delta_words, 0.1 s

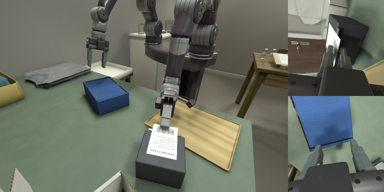R -233 222 665, -14 96 -24, -79 -25 -56, 60. L 73 304 320, -23 25 -94, 5 97 24, 14. Base. Camera 379, 1 52 86, 100 -2 0

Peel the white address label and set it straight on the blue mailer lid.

R away 1 L up 1 away 1 close 14 B500500500
